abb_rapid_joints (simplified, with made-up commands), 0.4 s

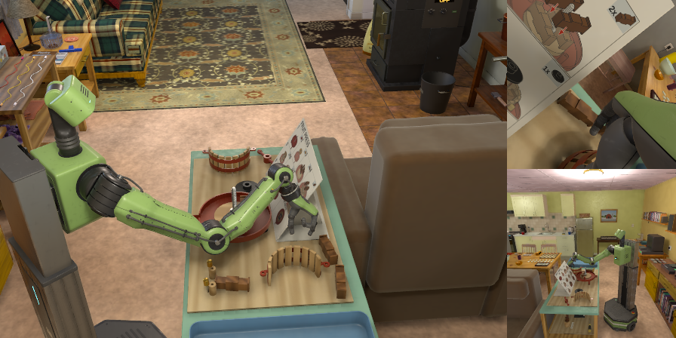R joints 45 30 78 -105 12, 577 -451 127, -30 -12 -95, 79 -58 -18, 29, tips 15 16 124, 15 77 125, 7 44 74, -10 40 66. Torso joints 640. Base. Camera -410 -1348 1292, 54 62 -57, 75 -66 -1
MoveAbsJ [45.1,29.6,78.3,-104.9,11.7], v10, fine, tool0;
g_MoveTo 29.3;
Set_thumb [14.9,16.1,124.1];
Set_index [15.2,77.1,125.4];
Set_middle [6.6,43.7,73.7];
Set_ring [-10.0,40.4,65.6];
Set_torso [640.1];
Set_base [0.0,0.0,0.0];

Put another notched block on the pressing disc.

MoveAbsJ [48.1,27.6,64.7,-80.8,10.2], v300, fine, tool0;
g_MoveTo 29.6;
Set_thumb [14.6,15.8,124.1];
Set_index [14.5,77.4,125.4];
Set_middle [6.7,43.7,73.8];
Set_ring [-10.0,41.1,64.9];
